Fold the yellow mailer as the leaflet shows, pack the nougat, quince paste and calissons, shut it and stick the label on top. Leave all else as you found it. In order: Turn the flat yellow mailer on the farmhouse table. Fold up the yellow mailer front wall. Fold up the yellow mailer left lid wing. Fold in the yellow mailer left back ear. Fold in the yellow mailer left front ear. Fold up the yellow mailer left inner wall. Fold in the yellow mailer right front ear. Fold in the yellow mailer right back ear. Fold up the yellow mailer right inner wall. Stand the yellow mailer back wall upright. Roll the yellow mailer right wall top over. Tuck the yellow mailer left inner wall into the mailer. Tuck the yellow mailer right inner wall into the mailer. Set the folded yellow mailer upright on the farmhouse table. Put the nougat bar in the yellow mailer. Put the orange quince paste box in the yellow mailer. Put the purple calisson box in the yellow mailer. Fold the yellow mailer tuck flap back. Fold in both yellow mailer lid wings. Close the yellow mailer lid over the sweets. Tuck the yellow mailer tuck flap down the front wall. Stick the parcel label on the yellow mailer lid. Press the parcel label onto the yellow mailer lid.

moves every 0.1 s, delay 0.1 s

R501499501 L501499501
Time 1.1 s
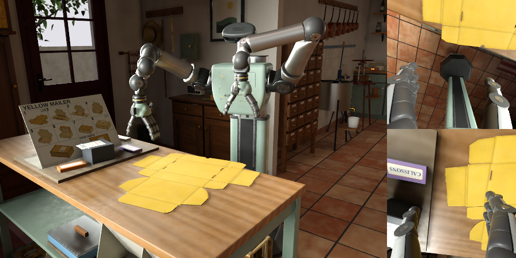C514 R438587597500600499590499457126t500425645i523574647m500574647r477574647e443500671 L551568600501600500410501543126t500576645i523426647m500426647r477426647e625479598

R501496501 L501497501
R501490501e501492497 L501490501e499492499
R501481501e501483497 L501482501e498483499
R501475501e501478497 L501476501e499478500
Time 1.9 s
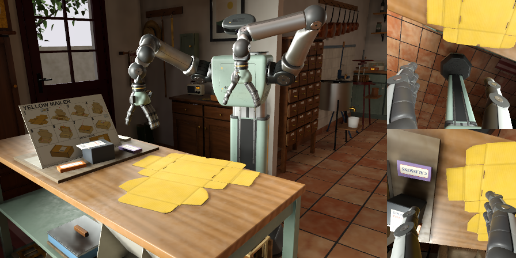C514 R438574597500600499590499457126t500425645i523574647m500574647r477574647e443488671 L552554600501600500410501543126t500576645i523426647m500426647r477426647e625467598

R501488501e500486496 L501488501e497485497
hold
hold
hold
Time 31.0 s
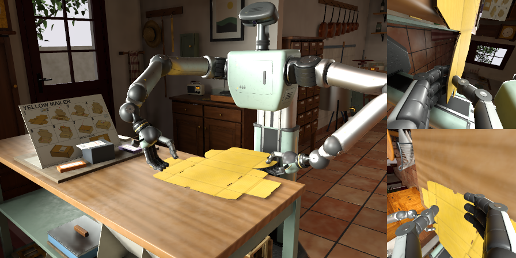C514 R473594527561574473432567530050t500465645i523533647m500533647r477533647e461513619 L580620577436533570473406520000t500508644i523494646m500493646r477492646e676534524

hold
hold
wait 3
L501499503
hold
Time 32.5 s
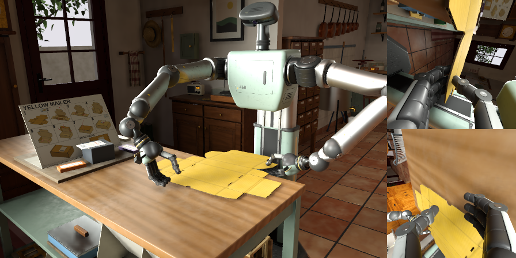C514 R475608520563574479430567525050t500465645i523533647m500533647r477533647e471525606 L580623578436533570474406520000t500508644i523496645m500493646r477490647e674535523

L500504502i500507497r500517492
L501502501500500499500
hold
hold
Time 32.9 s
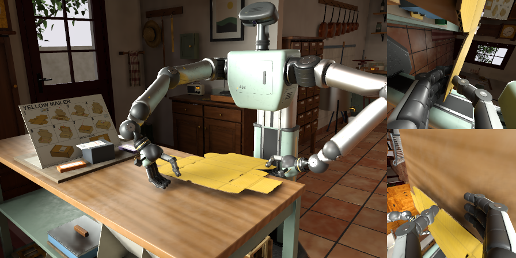C514 R475609521563574478430567525050t500465645i523533647m500533647r477533647e471526606 L580625578436533570474406521000t500508644i523497645m500493646r477489648e673536522

hold
hold
Li500505498r500519491
R500498503
hold
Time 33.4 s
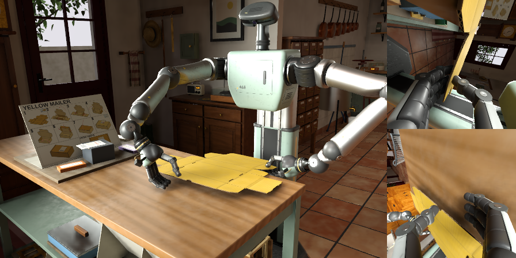C514 R475609521563574478430567525050t500465645i523533647m500533647r477533647e471526606 L580625578436533570474406521000t500508644i523497645m500493646r477489648e673536522

hold
hold
R505500509500493500500 L500501501
R509500516500486500500 L500502501
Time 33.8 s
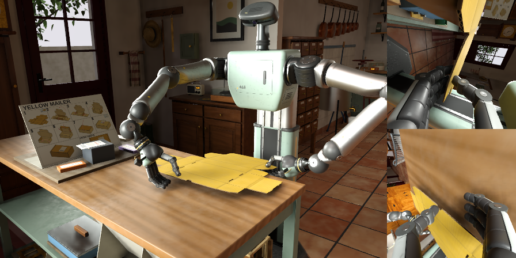C514 R475609521563574479430567524050t500465645i523533647m500533647r477533647e471526607 L580625578436533570474406521000t500508644i523497645m500493646r477489648e673536522

R511500518500483500500 L501502501
R511500518500483500500
R510500518500484499500 Li500504498r500520490
R509499517500485499500
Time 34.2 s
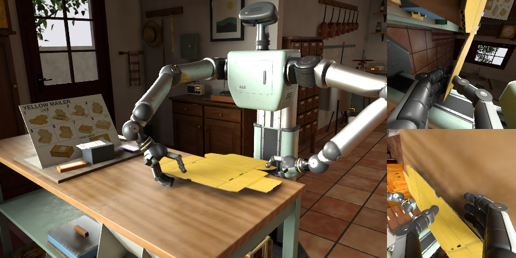C514 R480609529567574495426567506050t500465645i523533647m500533647r477533647e473524604 L580625578436533570474406521000t500509644i523497645m500493646r477489648e673537522

R505499511500491500500 L500497502
L500494502
L500492501
L500492501
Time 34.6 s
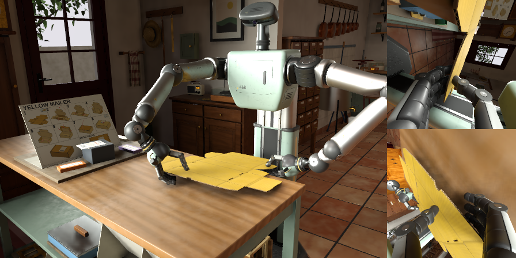C514 R482609532567574503426567498050t500465645i523533647m500533647r477533647e475523603 L580624578436533570474406521000t500508644i523496645m500493646r477490647e674536522

L499494501
hold
Rr500499500 L500499501
hold
Lt500484492i500505498m500510496r500513494
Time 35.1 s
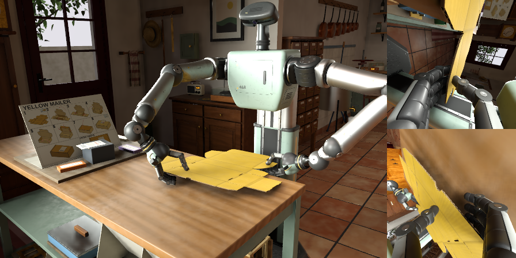C514 R482609532567574503426567498050t500465645i523533647m500533647r477533647e475523603 L580622578436533570473406521000t500509644i523495646m500493646r477491647e675535523

Lt500495498i500502500m500503499r500504499
Lt500501500i500499500m500499500r500499500
hold
Li500499499r500499499
Lt500501499m500499499
Lt500503500i500497500m500497500r500498500
Lt500508500i500491500m500492500r500494500
Lt500512501i500488501m500489500r500489500
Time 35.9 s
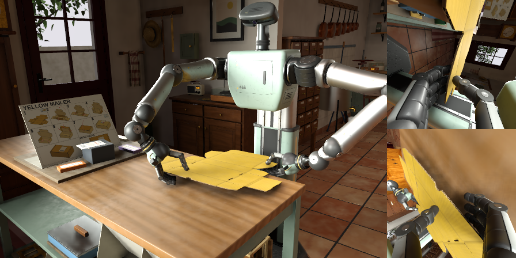C514 R482609532567574503426567498050t500465645i523533647m500533647r477533647e475523603 L580622578437533570473406521003t500511644i523493646m500490646r477488647e675535523

Lt500513501i500486501m500488500r500489500
Lt500513501i500487501m500488500r500489500
Lt500513500i500487500m500488500r500489500
Lm500491500
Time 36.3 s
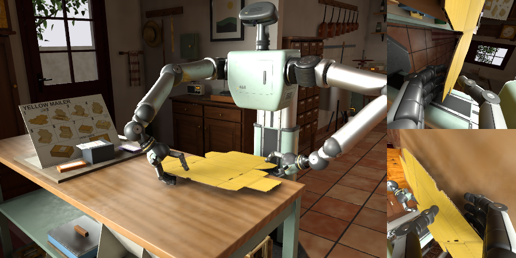C514 R482609532567574503426567498050t500465645i523533647m500533647r477533647e475523603 L580622578437533570473406521028t500523645i523479647m500478646r477477647e675535523

Li500494500
hold
hold
hold
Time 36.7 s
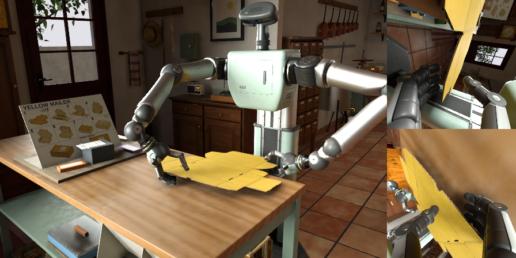C514 R482609532567574503426567498050t500465645i523533647m500533647r477533647e475523603 L580622578437533570473406521046t500533645i523470647m500469646r477469647e675535523

hold
L501499500
L510498494
L519498488
L523497485
L520492486499500498500
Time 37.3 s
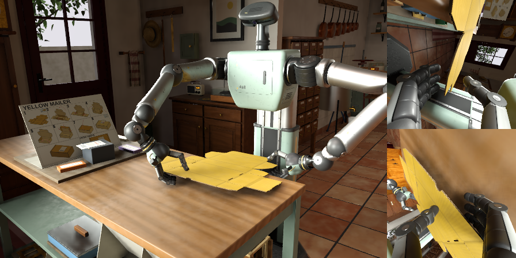C514 R482609532567574503426567498050t500465645i523533647m500533647r477533647e475523603 L583622576437534570473406521046t500533645i523470647m500469646r477469647e678533526

L508477486494499493500
L494461487489499487500
L484457488485499484500
L476463489484498483500
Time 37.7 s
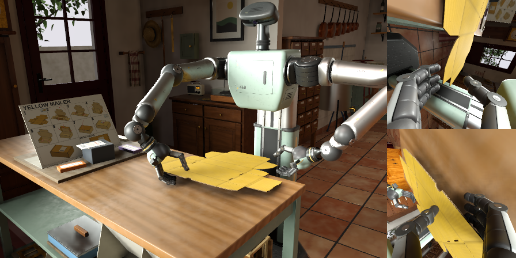C514 R482609532567574503426567498050t500465645i523533647m500533647r477533647e475523603 L588612568440546565463411528046t500533645i523469647m500469646r477469647e688525534

L464475488485497482500
L456487488485498482500
L452494489485498483500
L451497490485497484500
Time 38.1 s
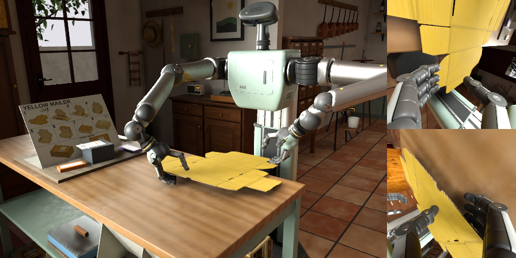C514 R482609532567574503426567498050t500465645i523533647m500533647r477533647e475523603 L574602562454574548442433547046t500533645i523469647m500469646r477469647e679525526

L453498492486497484500
L454498492486497484500
L453498492485498484500
L452498491485498484500e394476492
